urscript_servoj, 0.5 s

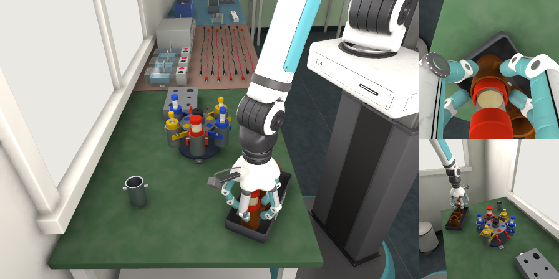R joints -24 40 116 -1 24 163, 483 182 74, 1 -1 -100, -74 -67 0, 53, tips 0 -35 146, 33 -11 146, 20 28 146, -21 28 146, -33 -11 146. Torso joints 765. Base. Camera 730 601 615, -27 -76 -59, -94 35 -3
servoj([-0.4110, 0.6934, 2.0226, -0.0242, 0.4227, 2.8416])
rq_move(170)
set_thumb([0.000, -0.035, 0.146])
set_index([0.033, -0.011, 0.146])
set_middle([0.020, 0.028, 0.146])
set_ring([-0.021, 0.028, 0.146])
set_little([-0.033, -0.011, 0.146])
set_torso([0.765])
set_base([0.000, 0.000, 0.0000])

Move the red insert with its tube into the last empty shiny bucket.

servoj([-0.4017, 0.6526, 2.0274, 0.0043, 0.4592, 2.8065])
rq_move(187)
set_thumb([0.000, -0.029, 0.146])
set_index([0.027, -0.008, 0.146])
set_middle([0.016, 0.022, 0.147])
set_ring([-0.017, 0.024, 0.146])
set_little([-0.026, -0.009, 0.146])
